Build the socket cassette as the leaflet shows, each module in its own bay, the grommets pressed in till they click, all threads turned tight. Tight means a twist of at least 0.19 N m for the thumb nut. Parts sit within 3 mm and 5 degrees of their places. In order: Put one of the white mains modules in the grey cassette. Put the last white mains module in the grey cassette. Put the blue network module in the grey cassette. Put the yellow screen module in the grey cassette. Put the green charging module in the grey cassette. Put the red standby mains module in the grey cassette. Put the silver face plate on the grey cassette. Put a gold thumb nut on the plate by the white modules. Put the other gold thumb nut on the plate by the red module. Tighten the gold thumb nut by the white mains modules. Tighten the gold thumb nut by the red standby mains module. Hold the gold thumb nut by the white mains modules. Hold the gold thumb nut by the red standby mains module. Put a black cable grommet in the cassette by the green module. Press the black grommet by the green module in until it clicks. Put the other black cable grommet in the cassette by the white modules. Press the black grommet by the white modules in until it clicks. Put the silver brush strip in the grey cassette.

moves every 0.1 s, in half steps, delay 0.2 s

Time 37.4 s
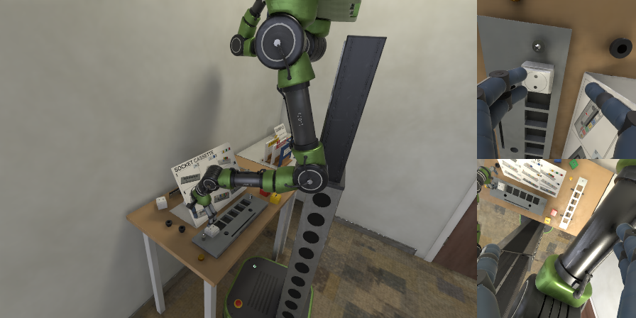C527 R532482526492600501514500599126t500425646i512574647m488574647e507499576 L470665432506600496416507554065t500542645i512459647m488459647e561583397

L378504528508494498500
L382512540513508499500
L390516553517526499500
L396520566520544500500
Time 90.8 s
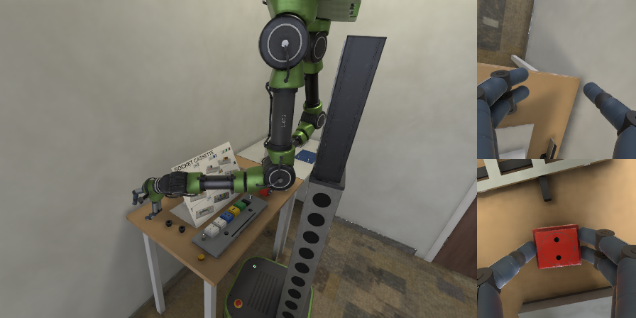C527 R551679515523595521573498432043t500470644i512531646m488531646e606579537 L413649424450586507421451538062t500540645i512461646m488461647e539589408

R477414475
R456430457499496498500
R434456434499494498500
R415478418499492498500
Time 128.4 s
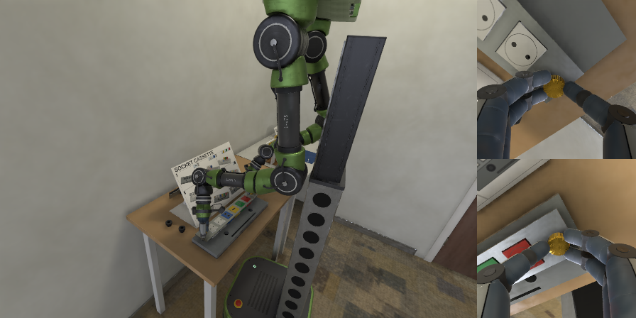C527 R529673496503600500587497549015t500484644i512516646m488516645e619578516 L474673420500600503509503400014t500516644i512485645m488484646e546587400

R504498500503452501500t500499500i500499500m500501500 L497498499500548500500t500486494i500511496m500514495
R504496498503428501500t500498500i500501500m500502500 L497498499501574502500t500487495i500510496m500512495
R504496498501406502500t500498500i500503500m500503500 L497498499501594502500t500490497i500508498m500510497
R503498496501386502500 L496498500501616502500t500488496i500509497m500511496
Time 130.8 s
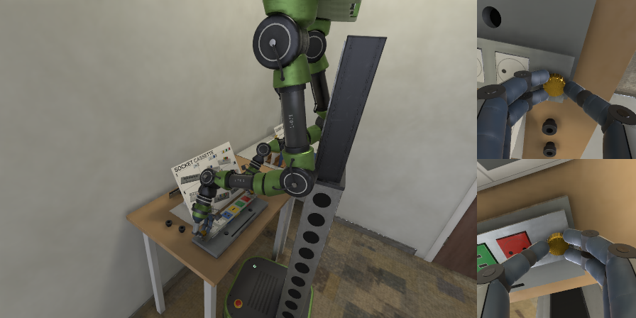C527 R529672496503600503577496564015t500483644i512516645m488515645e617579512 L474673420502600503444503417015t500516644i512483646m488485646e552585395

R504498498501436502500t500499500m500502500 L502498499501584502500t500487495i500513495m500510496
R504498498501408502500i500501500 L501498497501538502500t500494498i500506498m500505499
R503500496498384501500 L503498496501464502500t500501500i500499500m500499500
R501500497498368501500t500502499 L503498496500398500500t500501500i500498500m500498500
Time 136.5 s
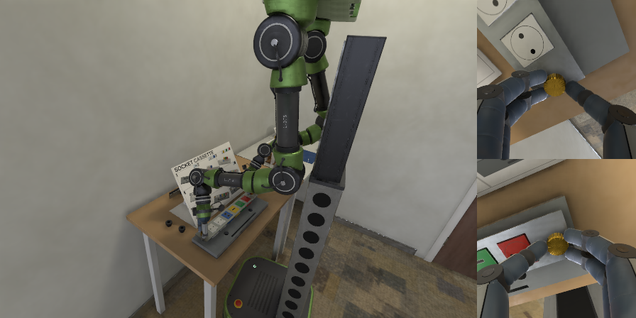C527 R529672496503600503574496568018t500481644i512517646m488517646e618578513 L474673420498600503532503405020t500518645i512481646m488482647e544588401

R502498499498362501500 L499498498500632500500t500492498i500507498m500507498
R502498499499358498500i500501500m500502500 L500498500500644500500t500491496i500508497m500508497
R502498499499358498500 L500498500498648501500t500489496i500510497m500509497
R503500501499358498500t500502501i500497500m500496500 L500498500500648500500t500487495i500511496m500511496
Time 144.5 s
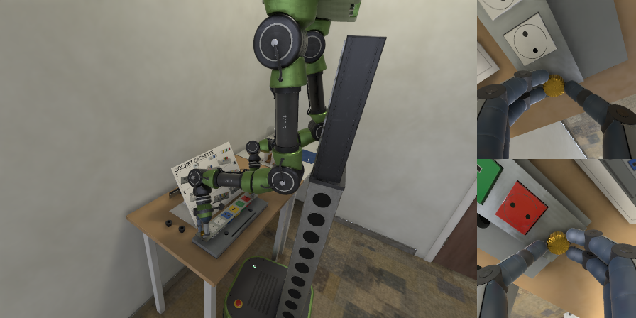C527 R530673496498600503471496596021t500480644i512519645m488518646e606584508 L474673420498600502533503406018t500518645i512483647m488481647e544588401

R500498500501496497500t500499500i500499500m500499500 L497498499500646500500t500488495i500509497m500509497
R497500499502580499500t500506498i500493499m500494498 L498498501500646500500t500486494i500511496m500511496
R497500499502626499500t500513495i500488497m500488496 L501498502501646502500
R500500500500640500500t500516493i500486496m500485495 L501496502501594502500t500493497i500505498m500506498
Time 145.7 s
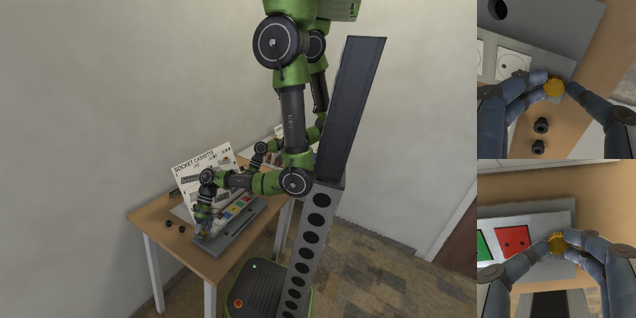C527 R529673496503600502564496577014t500484644i512516646m488515647e616579510 L474673420500600503470503405021t500519644i512481646m488480646e550586396

R504498500501464502500t500499500i500501500m500501500 L503500501499412498500
R504500498501426502500t500498500i500503500m500503500 L502500499499420498500t500498499i500501499m500502499
R503500496501398502500t500498500i500504500m500504500 L501500497501482497500t500491496i500506497m500507497
R503500496500384500500 L499500498502550499500t500487494i500509496m500511495
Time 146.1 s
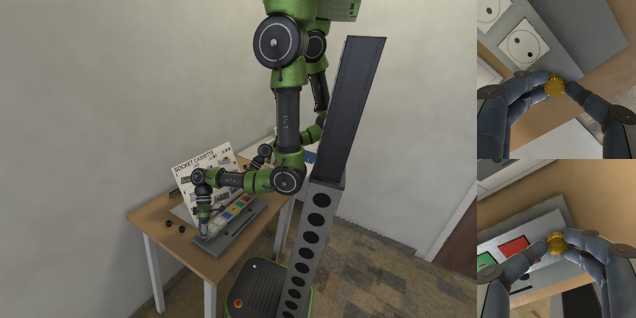C527 R529673496504600502579496562017t500481645i512516646m488515647e618578513 L474673420498600502523503403019t500518646i512483647m488482647e544588400

R501498497498406501500i500501500 L501498497500572500500t500489495i500508497m500509496
Ri500501500m500503500 L502498499498550501500t500489495i500509497m500510496
Rt500499500i500501501 Lt500487494i500511496m500512495
Lt500486494m500513495
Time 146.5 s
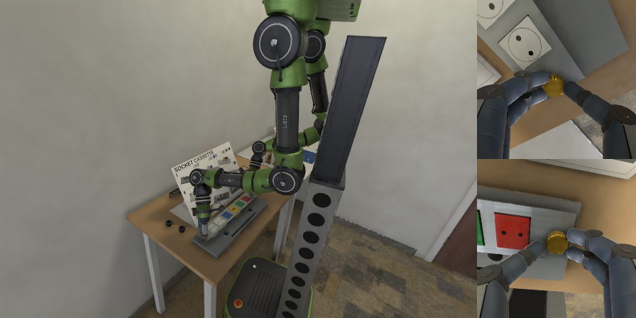C527 R529673496501600504531496595022t500480645i512520646m488519647e613581507 L474673420499600503517503401016t500516644i512484646m488483646e545588400

R500500500500498500500
Rt500499500 L502496499i500511496
hold
R501500502500496500500i500501500 L502496499500506500500
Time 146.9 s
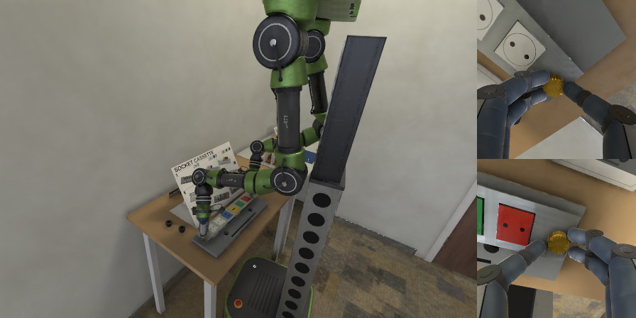C527 R529673496501600503523497597025t500479645i512521647m488521647e612582507 L474673420499600502508502400015t500516644i512484646m488483646e546587399

R501500502500458500500 L500498500502544499500
R501500502500414500500 L498498501502590499500
R503500501500376500500 L498498501502626499500
R504500500500362500500t500502501i500496500m500496500 L499496503500642500500
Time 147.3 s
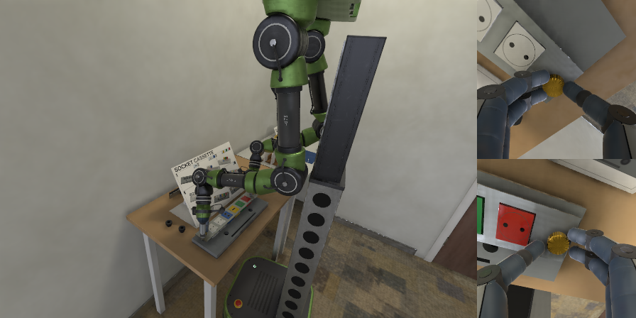C527 R529673496501600503517497599026t500478645i512521647m488521647e611582507 L474673420500600503502503400015t500516644i512484646m488483646e546587399

R504500500501358497500t500504501i500495500m500495500 L499496503500646500500
R503500501501368497500i500495500m500495500 L501496502499636503500t500489496i500509497m500510497
R503498501501442497500t500502499i500498499m500498499 L503496501499560503500t500496499i500503499m500504499
R500498500499532498500t500508497i500494498m500494498 L504496500499468503500t500501500i500499500m500499500
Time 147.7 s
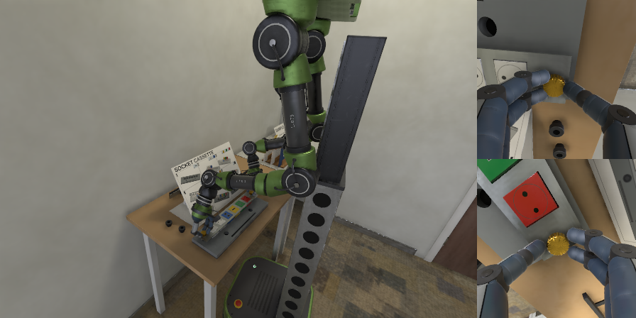C527 R529673496497600503444496583022t500479646i512519647m488519647e602585509 L474673420504600502432504427015t500516644i512484646m488483646e555585394

R500500500500604500500t500514494i500490496m500490496 L504498498501394502500t500502500i500498500m500498500
R499500498500634500500t500515494i500488496m500488496 L504498498501364502500t500501499i500497500m500497500
R500498500500642500500t500518492i500487495m500487495 L502498499498356501500
R500498500500644500500m500487495 L503498501497354499500t500503501i500502501m500503500
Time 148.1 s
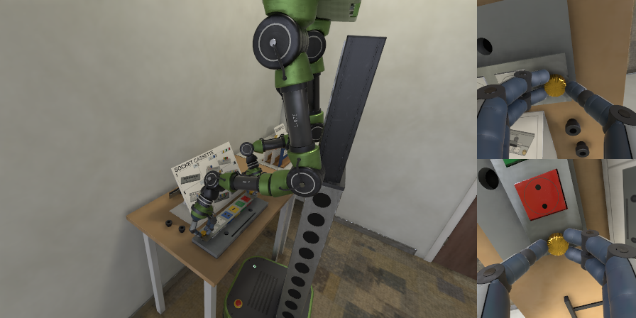C527 R529673496498600503440496580016t500483645i512516646m488516646e601586509 L474673420503600502428504430019t500519645i512483646m488482646e556584394

R498498501498644501500 L503498501499352498500t500497500i500503500m500504499
R500498500499640503500t500517493 L504498500499362498500t500490497i500509497m500510497
R501498502499626503500 L502498499499422498500t500482493i500513495m500514495
R501498502501608502500 L501498497499498498500
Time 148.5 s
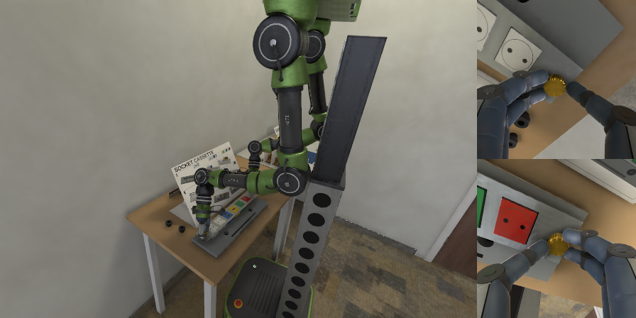C527 R529673496502600504519496598014t500483644i512515646m488515646e610582507 L474673420499600504505504400020t500520645i512483646m488482646e546587399

R501498502501594502500t500516494i500488496 L499498498499556498500i500513495m500515495
R503498501501554502500t500508497i500495498m500494498 L497498499500580500500t500491497i500508497m500510497
R502498499499496503500t500500499i500501500m500501500 L498498501500586500500
R502498499501448502500t500499500i500502500m500502500 L498498501500588500500
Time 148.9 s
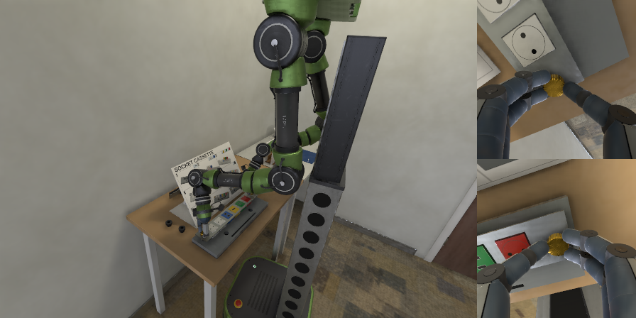C527 R529673496504600502577495564014t500483645i512515646m488515646e617579513 L474673420499600504526504403015t500516643i512485646m488483646e544588401

R502498499501416502500t500498500i500503500m500503500 L497498499500596500500
R503498496501392502500i500503500m500503500 L498498501500612500500t500489496i500508497
R503500496498372501500 L498498501501630502500t500490497m500509497
R501500497497362499500t500500499 L499498503501640502500
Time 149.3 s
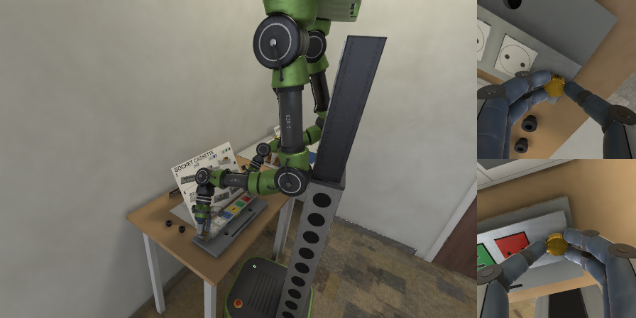C527 R529673496503600503567496574019t500480645i512517646m488517646e617579511 L474673420502600503474504404015t500517644i512485646m488484646e549586397

R500498500497358499500 L499498503501608502500t500494498i500505499m500505498
R501498502499358498500 L500500500499522503500t500499500i500501500m500501500
R502500504499358498500t500502502i500497501m500497501 L502500499501434502500t500501500i500499500m500499500
R502500504501358497500t500502502 L502500499501378502500t500502500i500497500m500497500
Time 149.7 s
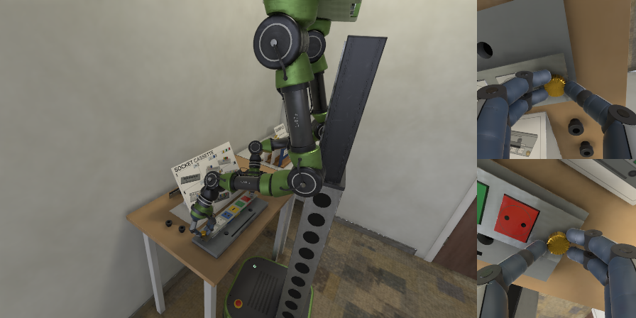C527 R529673496499600504496496600022t500480644i512519646m488519646e608583507 L474673420504600501415504447015t500517644i512485646m488484646e558583394

R501500502501392497500t500502501i500496500 L504500498500358500500
R500500500501478497500t500501499i500499499m500499499 L502500499498352501500
R499500498501564497500t500505497i500495498m500496498 L504498498499352498500i500500501m500501500
R499500498502620499500t500510496i500493497m500493497 L504498500499352498500t500493498i500506499m500507499
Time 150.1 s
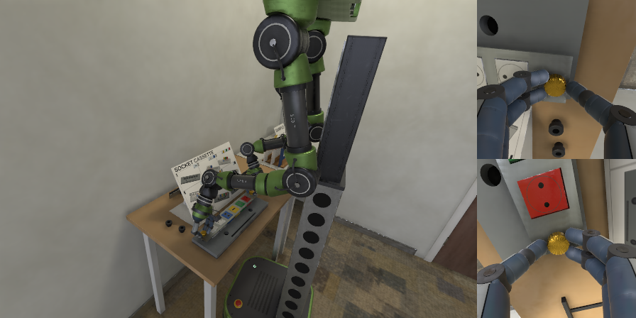C527 R530673496497600502425496566019t500481646i512518647m488517647e599586510 L474673420502600504451504413020t500519645i512483646m488481646e552585395

R499498498500638500500t500513495i500491497m500490497 L506498499498388496500t500486495i500512496m500512496
R500498500500642500500t500515494i500490496m500488495 L504498498498476496500t500483493i500514494m500514495
R498498501498642501500t500515493i500489496m500487495 L501498497499564498500m500511496
R498498501501642502500t500516493i500487495m500486494 L499498498500620500500t500484494i500514495m500512496
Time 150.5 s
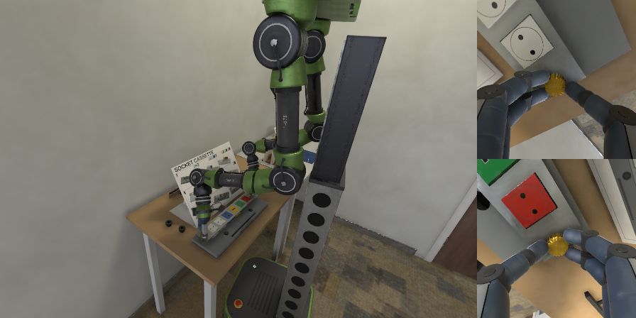C527 R529673496499600504466496594016t500483644i512516646m488516646e604585508 L474673420498600504530504405016t500517644i512484646m488484646e544588401

R500496500501636502500i500488496m500486495 L499498498498632501500
R501496502501620502500 L500498500498620501500
R501498502501602502500 L500498500498604501500m500513495
R501498502501582502500t500512495i500491497m500490496 L500498500500594500500
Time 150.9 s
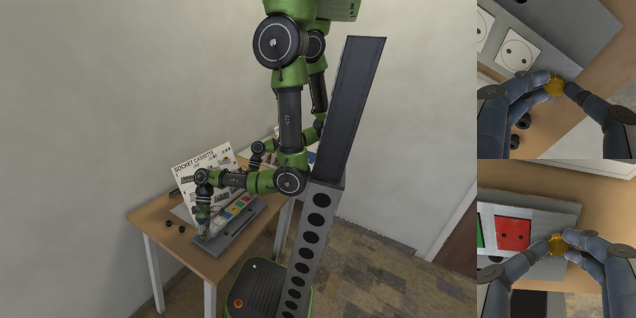C527 R529673496503600503554496584014t500483644i512515646m488515646e615580509 L474673420501600503473504404015t500516644i512484646m488484646e550586396

R500498500502530504500t500504499i500497499m500497499 L500498500501590502500
R502498499500476504500t500499500i500501500m500501500 L501498502501588502500
R502498499499434503500t500498500i500503500m500502500 L501498502501584502500t500487495i500512496m500511496
R502498499498406501500t500498500i500503500m500503500 L502498499501532502500t500494497i500505498m500505498
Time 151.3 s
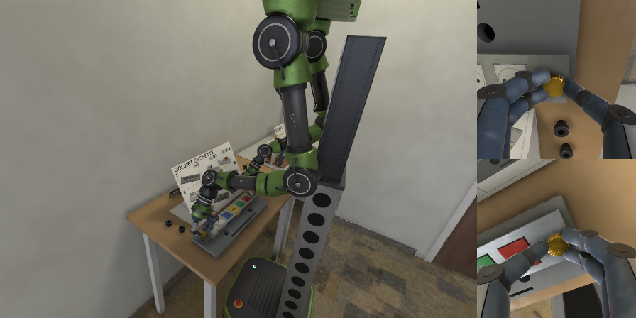C527 R529673496504600502583496556015t500483644i512515646m488515646e618578514 L474673420503600502430504429015t500516644i512484646m488484646e555584394

R501498497500382500500 L502498499501458502500t500500499i500499500m500499500
R501498497498366501500 L504498498500394500500t500501500i500498500m500498500
R501498497498360501500 L504498498500362500500t500502500i500497500m500497500
R500500500499358498500i500501500m500502500 L504500498500354500500i500497500
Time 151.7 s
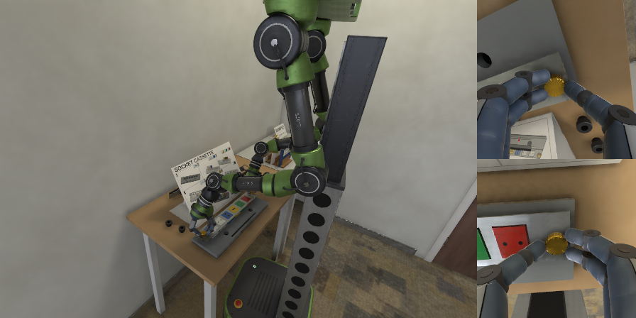C527 R529673496502600503548496588021t500480645i512518646m488518646e615580508 L474673420503600501414503448016t500517644i512484646m488484646e558583393

R503500501499358498500t500500501i500500501m500499501 L502500499500352500500t500502501i500501500m500499500
R502500504501358497500t500503501i500497501m500497501 L502500499499354498500t500497499i500504499m500503499
R504498503501360497500 L503498501499356498500t500490497i500510497m500509498
R501498502501424497500t500501499i500498499m500498499 L502498499498422496500t500483493i500514495m500514496
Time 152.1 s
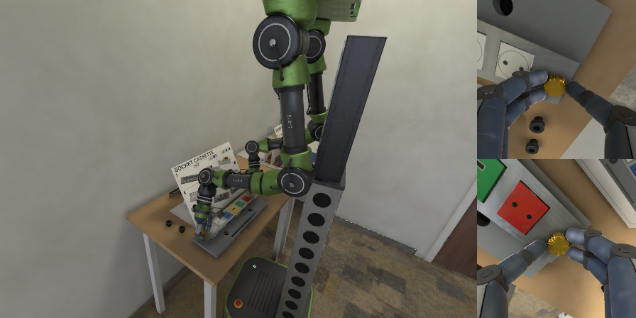C527 R529673496498600503467496594022t500480645i512519646m488519646e605584508 L474673420500600504480504402021t500520644i512482646m488481646e549586397

R500498500501514497500t500507497i500493497m500494497 L499498498499512498500t500484494m500513496
R499500498501560497500t500513495i500489496m500490496 L499498498499560498500i500513495m500513496
R501498497500552500500t500517493i500487495m500487495 L499498498500552500500t500485494i500514495
Rt500518492i500487495 L500498500500524500500t500486494i500513495
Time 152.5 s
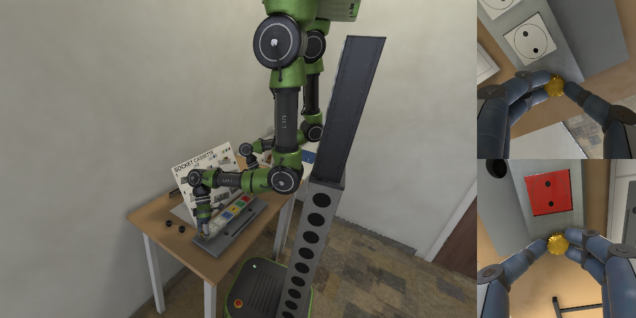C527 R529673496498600502426497567018t500481645i512517646m488516646e599586510 L474673420499600503531503405015t500516644i512485646m488484646e544588401

Rt500516493 Lt500491497i500509497m500508497
Rt500514495i500488496m500489496 L500498500t500490496i500510496m500510496
R500498500500502500500t500511496i500490497m500491497 L500498500500502500500t500491497i500509497m500509497
R500498500500532500500 L500498500500534500500t500489496i500510497
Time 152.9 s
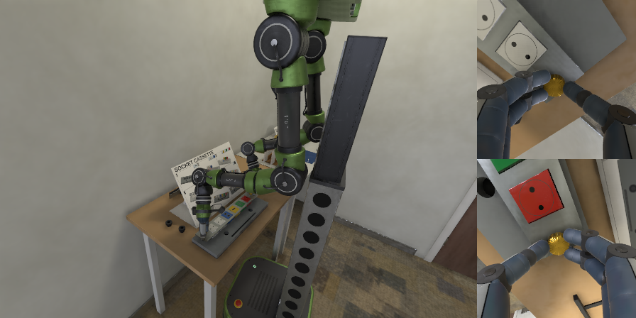C527 R530673496498600503442497582015t500484644i512516646m488515646e601586509 L474673420500600503508503400015t500516644i512485646m488484646e545588400

R499498498500578500500t500511496i500491497 L500498500500580500500t500487495i500512496m500511496
R497498499500618500500 L497498499500620500500t500490496i500509497m500508497
R497498499500636500500m500492497 L498498501500640500500
R498498501500640500500m500491497 L498498501500644500500
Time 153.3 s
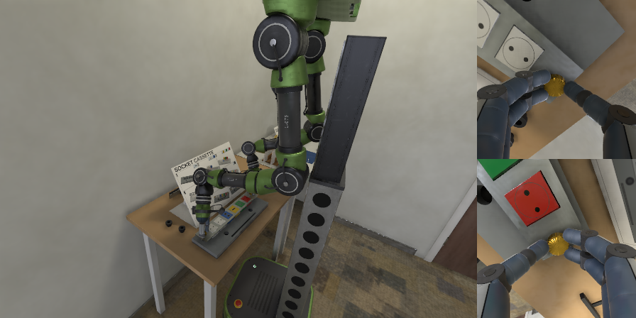C527 R529673496499600503457497590015t500483644i512516646m488515646e603585508 L474673420501600503491503400015t500517644i512485646m488484646e547587398

R498498501500640500500t500512495i500490496m500490497 L499500503501644502500t500489496
R498498501501628502500t500514494i500489496m500489496 L498498501501590502500t500495499i500504499m500504499
R499498503501612502500t500515494i500488496 L500498500499516503500t500501500i500499500m500499500
R501498502501596502500t500514494m500489496 L502498499501452502500t500502500i500498500m500498500
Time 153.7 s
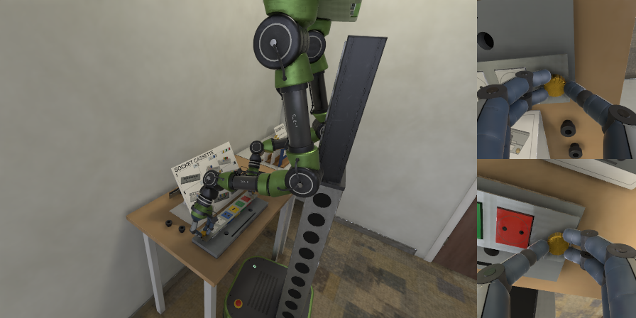C527 R529673496502600503536496593015t500483644i512516646m488515646e612581507 L474673420504600502420504440015t500517644i512485646m488484646e557584394

R501498502499562503500t500508497i500494498m500494498 L502500499501422502500t500503500i500497500m500497500
R500498500499506503500t500501500i500500499m500499500 L502500499500412500500
R502498499501456502500t500499500i500502500m500502500 L502500499500410500500
R502500499501420502500t500498500i500503500m500503500 L502500499500406500500i500498500
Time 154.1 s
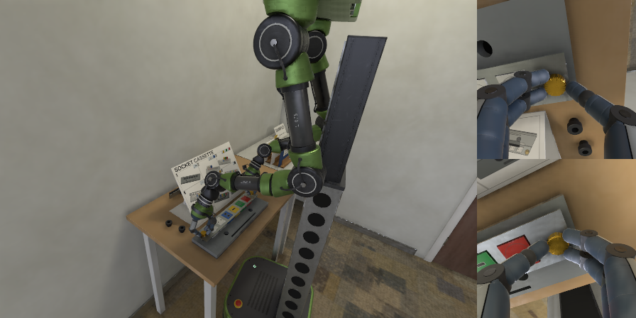C527 R529673496504600501583496556015t500483644i512516646m488515646e618578514 L474673420502600503428503430021t500520645i512483646m488481646e555584394

R502500499501394502500t500498500i500503500m500504500 L504500498500392500500t500501500i500497500m500499500
R501500497500374500500 L504500498499374498500t500497501i500503500m500504500
R501500497497362499500 L502500499499362498500
R502498499499358498500 L501500502498378496500
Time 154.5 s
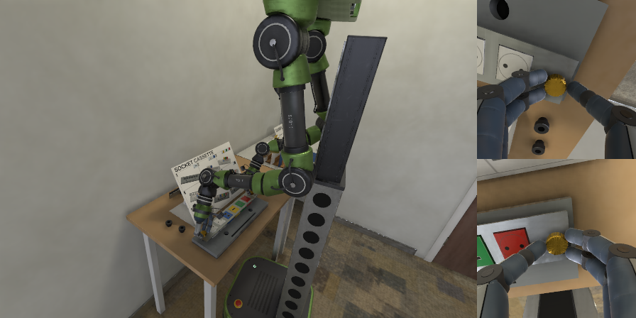C527 R529673496502600503557496582021t500480645i512518646m488518646e616580509 L474673420500600504470504405023t500521645i512481646m488480646e550586396

R503500501499358498500t500499500i500502500m500502500 L500498500498460496500t500499499i500501499m500501499
R503498501499358498500t500504500i500496500m500496500 L500498500499550498500t500492497i500505498m500506498
R504500500501358497500t500503499i500498499m500497499 L499498498500616500500t500487494i500509496m500510496
R504498500501378497500t500508497i500493498m500492498 L499498498500640500500t500489495i500508497m500508497
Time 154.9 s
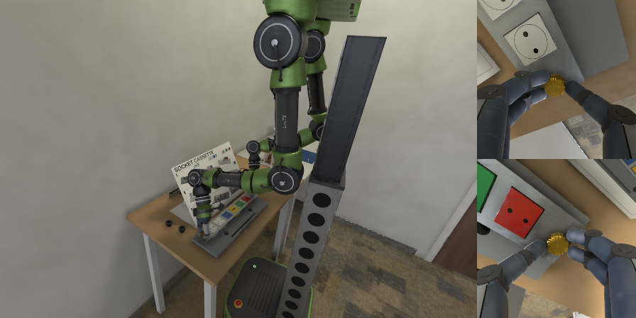C527 R529673496498600504479496598023t500479645i512520646m488520647e606584507 L474673420499600503536503407019t500518646i512484646m488482647e543588402

R504500500501458497500t500514494i500490496m500489496 L498498501500644500500t500489495i500508497
R500498500501548497500t500516493i500488496m500487495 L498498501500646500500t500488495i500509497m500509497
R500498500499612498500 L499498503501646502500t500486494i500511496m500511496
R497498499499636498500t500515494i500489496m500487495 L501496502501626502500t500489496i500508497m500508497
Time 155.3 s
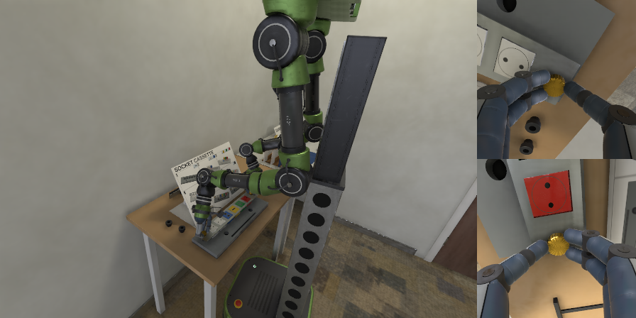C527 R530673496497600502423496563016t500483644i512516645m488517646e598586510 L474673420502600503465504407016t500517644i512484646m488483646e550586396

R497498499500640500500t500512495i500491497m500489496 L503496501501542502500t500497499i500502499m500502499
R498498501500642500500t500514495i500490497m500488496 L502498499499450503500t500501500i500498500m500499500
R498498501501642502500t500515494i500489496m500487495 L502498499499384503500t500502500i500497500m500497500
R498498501499638503500 L502498499499364503500i500497500
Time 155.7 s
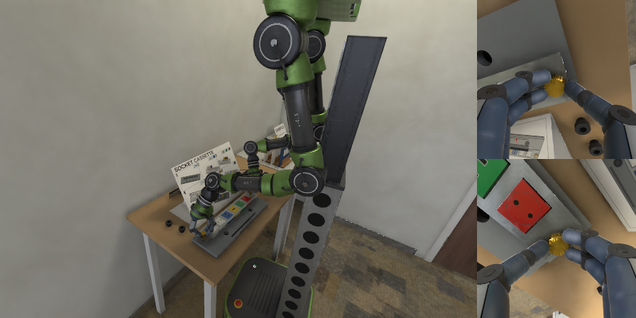C527 R529673496500600504482497598015t500483644i512515645m488516646e606584507 L474673420504600501413504451016t500517644i512485645m488484646e558583394

R501498502499622503500 L502498499498374501500t500501500
R501498502499604503500 L502498499500392500500
R501498502501588502500t500513495i500491497m500490496 L502498499499404498500t500500501i500500501m500501501
R500498500501540502500t500506498i500496499m500496499 L502500499499410498500t500497501i500503501m500503501
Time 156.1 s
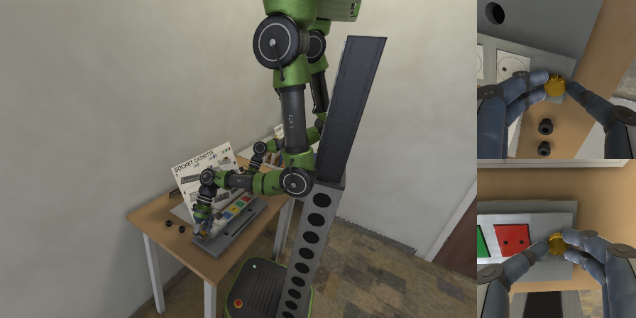C527 R529673496503600503559496581015t500483644i512515645m488515646e616580509 L474673420501600503464503407021t500519644i512482646m488481646e551586396

R502498499501484502500t500499500i500501500m500501500 L503500501499412498500
R502498499500438500500t500498500i500502500m500502500 L503500501499412498500t500499500i500501500m500501500
R502500499500410500500t500498500 L502500499500454500500t500493497i500505498m500506498
R501500497500386500500 L499500498500526500500t500487494i500508496m500510496
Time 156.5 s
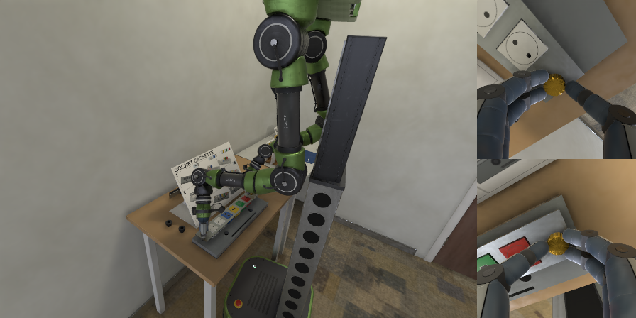C527 R529673496503600502581497559016t500482644i512516646m488516646e618578514 L474673420499600503518503402019t500518646i512483647m488482647e545588400

R503500496498370501500i500501500m500501500 L499500498500594500500t500491496i500505498m500507497
R503498496498360501500 L497498499500632500500t500489496i500509497m500509497
R504498498497358499500t500501500 L498498501500644500500t500489496m500509497
R503498501499358498500t500502500 L498498501500646500500t500488496i500510497m500510497
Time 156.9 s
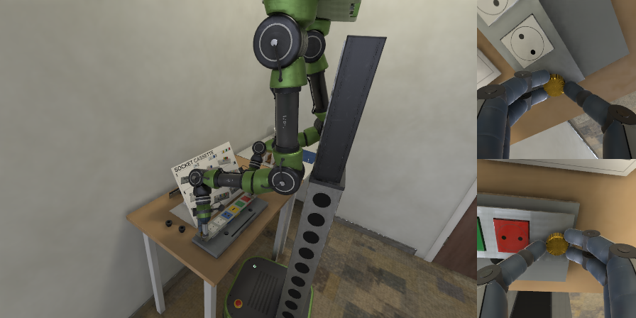C527 R529673496501600504533496594020t500480644i512517645m488518646e613581507 L474673420499600503519503402016t500516644i512484646m488483646e545588400

R501500502501358497500t500502501i500502501m500501501 L498498501500646500500t500486494i500511496m500512496
R501500502501358497500t500502501 L499498503500646500500t500484493i500512495m500512495
R501500502501408497500t500498501i500501501 L501498502499596503500t500492497i500506498m500506498
R503500501501496497500t500505498i500495499m500495498 L502498499500504504500t500501500i500499500m500499500
